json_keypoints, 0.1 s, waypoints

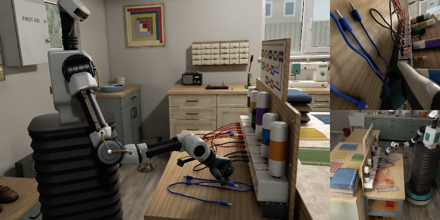R 521 -416 56, 35 -44 -83, 72 69 -6, 0, tips 17 36 106, 19 52 108, 7 46 61, -10 42 55, -22 43 49. Base. Camera -15 -1289 593, 30 93 -22, 95 -32 -4
{"arm": {"points": [479.2, -363.2, 155.3, 514.2, -422.6, 56.6, 528.7, -408.8, 55.5], "thumb": [17.4, 36.2, 106.1], "index": [19.3, 51.6, 108.2], "middle": [6.7, 45.9, 61.0], "ring": [-10.3, 42.4, 54.8], "little": [-22.3, 42.8, 49.5]}, "base": [0.0, 0.0, 0.000]}

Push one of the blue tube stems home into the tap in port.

{"arm": {"points": [505.9, -369.8, 168.7, 549.6, -420.1, 68.4, 562.1, -404.5, 68.0], "thumb": [19.9, 52.7, 96.1], "index": [22.7, 35.0, 96.1], "middle": [6.7, 45.6, 61.6], "ring": [-10.3, 43.4, 54.9], "little": [-21.9, 42.9, 49.1]}, "base": [-0.2, 0.5, 0.000]}
